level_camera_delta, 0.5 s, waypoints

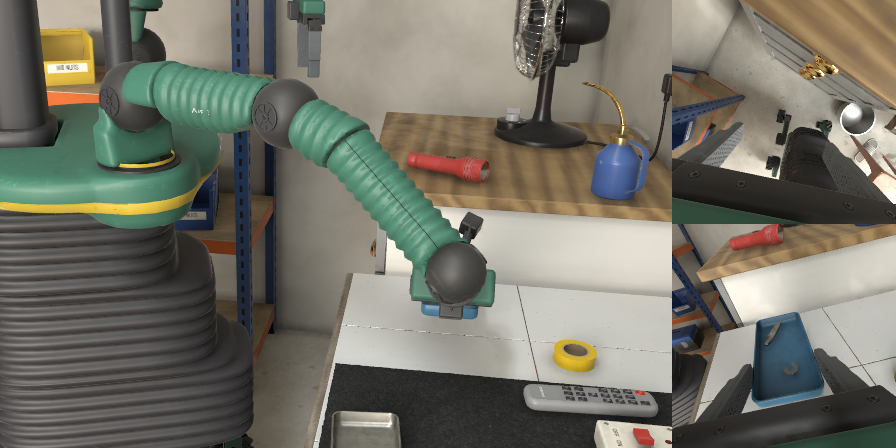R 190 527 1043, 14 54 83, 99 -1 -15, 84. L -52 299 1674, 0 100 0, 22 0 -98, 110. Base. Camera 606, 1 37 93, 100 -3 0

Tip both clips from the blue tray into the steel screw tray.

R461444407495508478490 L500500500500500500500 B500500500
